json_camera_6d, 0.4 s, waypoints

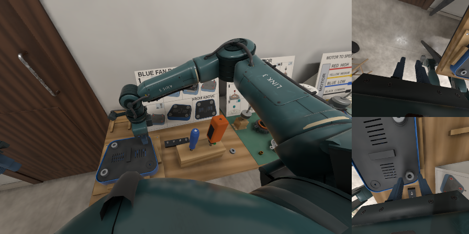R -134 86 502, 0 70 71, -28 -69 67, 37. L -502 152 349, -1 70 71, 98 -15 15, 27. Base. Head -19 46. Camera 501, 0 -70 -72
{"right": {"position": [-0.134, 0.086, 0.502], "rotation": [-0.960, 0.199, -0.198, -0.281, -0.686, 0.672], "gripper": 0.037}, "left": {"position": [-0.502, 0.152, 0.349], "rotation": [-0.211, -0.698, 0.684, 0.977, -0.147, 0.152], "gripper": 0.027}, "base": [0.000, 0.000, 0.000], "head": [-0.338, 0.799]}

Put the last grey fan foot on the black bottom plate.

{"right": {"position": [0.008, 0.052, 0.537], "rotation": [-0.999, -0.031, 0.029, 0.042, -0.715, 0.698], "gripper": 0.037}, "left": {"position": [-0.502, 0.152, 0.349], "rotation": [-0.211, -0.698, 0.684, 0.977, -0.147, 0.152], "gripper": 0.027}, "base": [0.000, 0.000, 0.000], "head": [-0.336, 0.798]}
